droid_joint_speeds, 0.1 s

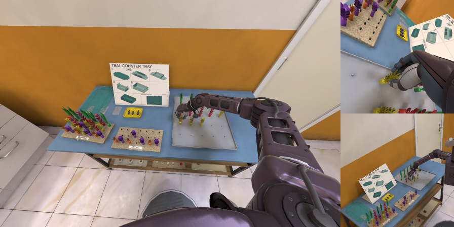R joints 72 47 -98 79 103 -34 -35, 546 -173 82, 0 0 -100, 58 82 0, 16, tips 13 24 105, 20 52 106, 5 53 105, -8 33 55, -18 33 50. Torso joints 730. Base. Head -12 50. Camera 127 -18 647, 63 -13 -77, -20 -98 0

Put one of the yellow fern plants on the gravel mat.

[0.09, 0.04, 0.00, 0.09, -0.04, -0.06, 0.10, 0.99, 0.000, 0.034, -0.012, -0.008, -0.020, -0.007, 0.000, 0.000, 0.000, 0.000, 0.005, -0.011, 0.000, 0.000, 0.000, 0.000, 0.000, 0.000, 0.00, 0.00, 0.00]
